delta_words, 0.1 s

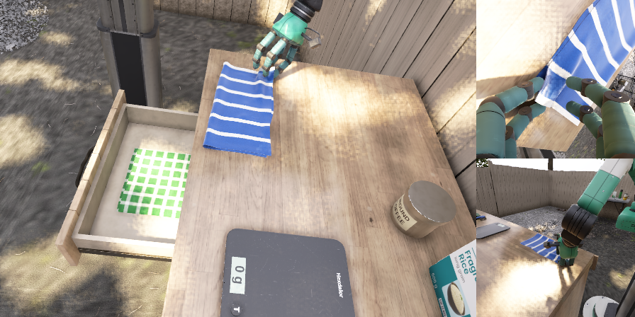R 152 541 732, -40 85 -35, -63 -53 -57, 26, tips 19 -21 146, 18 21 147, -18 21 146, -18 -22 146. Camera 863, 11 78 61, 99 -14 0

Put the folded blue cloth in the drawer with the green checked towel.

R right 6 up 7 away 6 open 30t500483500i500517500m500517500r500484500
